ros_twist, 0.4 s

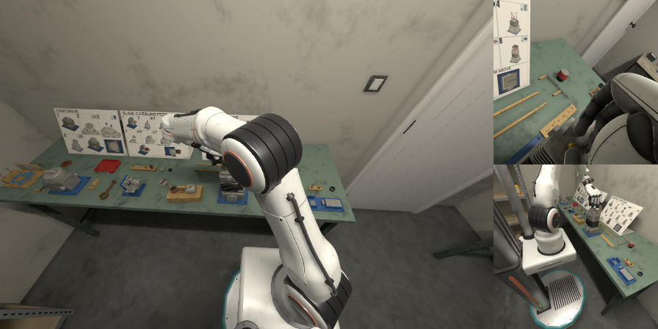R 532 291 1041, 2 -6 -100, 33 -94 7, 8, tips 25 45 155, 25 88 157, 9 62 105, -14 57 94, -30 55 85. Base. Head 3 49. Camera 19 163 1634, 65 3 -76, 5 -100 0

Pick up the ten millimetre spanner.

twist: {linear: {x: 0.031, y: -0.032, z: 0.062}, angular: {x: -0.01, y: 0.00, z: -0.04}}
gripper: {position: 0.012}
thumb: {thumb_x: -0.001, thumb_y: -0.006, thumb_z: 0.000}
index: {index_x: -0.001, index_y: 0.009, index_z: 0.001}
middle: {middle_x: 0.000, middle_y: 0.000, middle_z: 0.000}
ring: {ring_x: 0.000, ring_y: 0.000, ring_z: 0.000}
little: {little_x: 0.000, little_y: 0.000, little_z: 0.000}
cmd_vel: {linear: {x: 0.000, y: 0.000}, angular: {z: 0.000}}
head: {pan: 0.00, tilt: 0.00}
